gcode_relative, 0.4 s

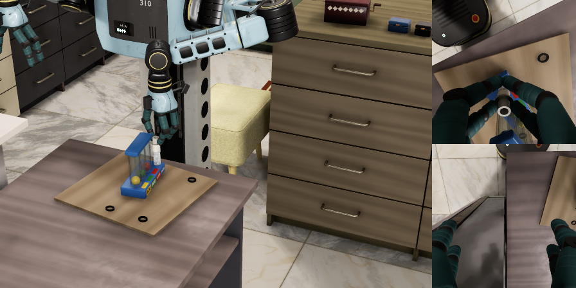R 481 -150 319, 0 0 -100, 0 100 0, 112, tips 19 -66 131, 19 66 131, -19 66 131, -19 -67 131. L 380 210 117, 0 0 -100, 42 91 0, 0, tips 19 5 131, 19 -8 130, -19 -15 131, -19 15 131. Base. Camera 1843 1011 979, -81 -36 -47, -40 91 0

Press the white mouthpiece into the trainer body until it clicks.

T2 G91 G1 X0.0 Y0.0 Z0.0 A0.0 B0.0 C0.0 S0.2
